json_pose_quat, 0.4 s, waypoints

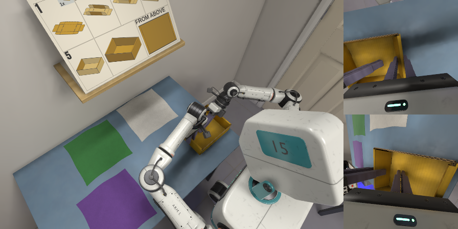R 415 -168 19, 6 65 -76, -7 -75 -65, 4. L 411 -78 41, 1 -2 -100, 10 100 -2, 21. Base. Camera 183 332 969, 36 -41 -84, -73 -69 2
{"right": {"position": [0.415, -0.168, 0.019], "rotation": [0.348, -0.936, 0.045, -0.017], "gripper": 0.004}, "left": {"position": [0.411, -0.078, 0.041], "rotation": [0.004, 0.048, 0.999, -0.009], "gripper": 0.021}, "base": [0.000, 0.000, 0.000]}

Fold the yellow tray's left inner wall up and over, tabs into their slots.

{"right": {"position": [0.414, -0.171, 0.010], "rotation": [0.338, -0.940, 0.047, -0.012], "gripper": 0.008}, "left": {"position": [0.412, -0.075, 0.036], "rotation": [-0.002, 0.048, 0.999, 0.004], "gripper": 0.015}}
